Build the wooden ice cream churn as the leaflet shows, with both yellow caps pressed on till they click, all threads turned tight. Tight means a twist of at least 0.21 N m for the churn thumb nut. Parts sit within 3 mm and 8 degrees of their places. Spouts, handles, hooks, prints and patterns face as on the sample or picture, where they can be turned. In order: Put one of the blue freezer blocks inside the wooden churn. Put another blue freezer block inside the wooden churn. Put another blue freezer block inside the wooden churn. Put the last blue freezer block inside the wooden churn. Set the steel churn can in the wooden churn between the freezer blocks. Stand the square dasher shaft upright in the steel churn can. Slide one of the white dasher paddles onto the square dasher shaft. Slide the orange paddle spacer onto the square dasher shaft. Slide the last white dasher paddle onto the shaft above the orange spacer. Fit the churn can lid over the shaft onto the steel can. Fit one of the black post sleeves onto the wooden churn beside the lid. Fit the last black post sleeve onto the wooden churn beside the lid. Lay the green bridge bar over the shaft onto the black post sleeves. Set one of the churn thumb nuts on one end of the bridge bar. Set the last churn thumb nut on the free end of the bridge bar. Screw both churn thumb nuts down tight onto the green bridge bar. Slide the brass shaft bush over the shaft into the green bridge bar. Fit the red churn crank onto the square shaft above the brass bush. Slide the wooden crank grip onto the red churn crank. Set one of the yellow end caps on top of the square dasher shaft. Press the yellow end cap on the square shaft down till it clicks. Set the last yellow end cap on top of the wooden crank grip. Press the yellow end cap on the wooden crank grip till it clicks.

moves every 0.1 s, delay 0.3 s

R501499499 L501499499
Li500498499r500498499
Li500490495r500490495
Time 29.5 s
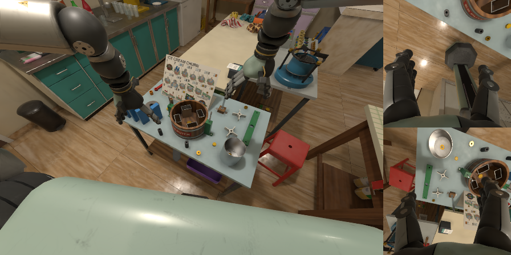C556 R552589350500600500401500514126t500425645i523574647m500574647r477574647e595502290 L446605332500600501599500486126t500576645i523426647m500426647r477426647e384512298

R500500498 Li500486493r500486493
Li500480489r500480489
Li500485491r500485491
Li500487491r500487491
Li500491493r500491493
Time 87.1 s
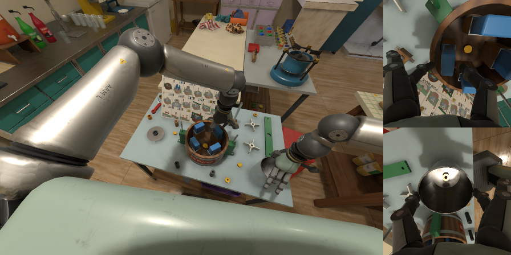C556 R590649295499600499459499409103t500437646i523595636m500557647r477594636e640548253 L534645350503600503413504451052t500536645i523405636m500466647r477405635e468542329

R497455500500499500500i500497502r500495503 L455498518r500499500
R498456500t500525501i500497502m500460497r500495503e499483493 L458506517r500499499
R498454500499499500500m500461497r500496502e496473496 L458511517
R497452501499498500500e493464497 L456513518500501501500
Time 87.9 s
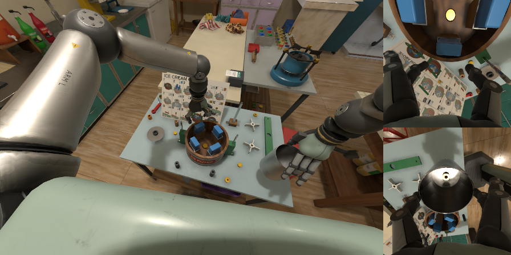C556 R589614296499600499462498407102t500438646i523586642m500558647r477583643e640533246 L503642363502600503412503453075t500547645i523404634m500454647r477398629e443535333

R463473522500498500500e471458528 L452516519500516500500e470519500
R460480523500498500500r500498500e468464532 L453515519500517500500e473520499
R458485524500497500500e468473534 L454515518500518500500e477518498
R457489524r500498501e466480537 L454515518500518500500e480517497
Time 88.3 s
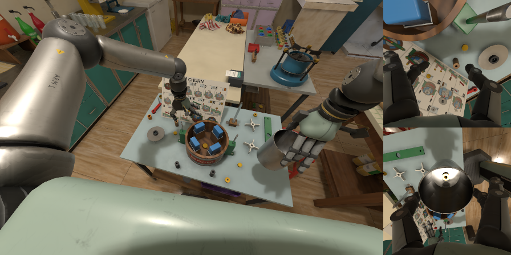C556 R578598303499600498465498406102t500437645i523586642m500557647r477581644e633516252 L483649372503600502404504472075t500547645i523404634m500454647r477398629e430539333

R456493525501498501500e465484536 L454515518500518500500e483517497
R456495525501498501500 L454515518500519500500e486519498
R457496525501498500500 L454516518500518500500e491519499
R456497525501498500500 L454516518501517500500e494517499
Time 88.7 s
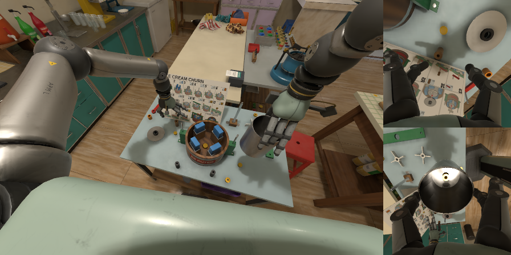C556 R560592313500600498468498405102t500437645i523586642m500557647r477579645e618503266 L463656380504600500400504498075t500547645i523404634m500454647r477398629e419547331

R456499525500498501500 L454515518501516500500e497520498
R458502525500498501500 L455514517500515500500e504522501
R460508524501498500500 L460513516500512500500e510522502
R463516521e465515531 L467511513501508501500e513521502
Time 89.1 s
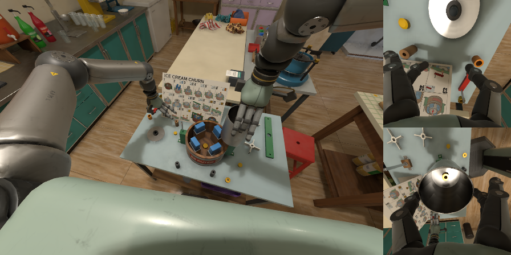C556 R541591325500600498471498404103t500437645i523586642m500557647r477578645e602498281 L443663389504600499403504525075t500547645i523404634m500454647r477398629e413554330

R470522517501499500500e472520529 L475508509501504501500
R479526512e478519522 L483505506
R488525507501499501500e485516516 L491501503
R494522503e492514512
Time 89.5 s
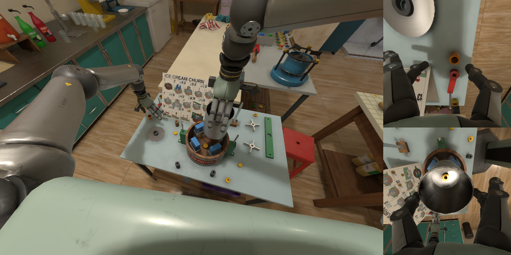C556 R524598335500600498473498404103t500437645i523586642m500557647r477578645e585501294 L426670396504600498408504539075t500547645i523404634m500454647r477398629e415563330

R498516500e496511508 L501498497500500500500
R501511498e498508505
R501504498
hold
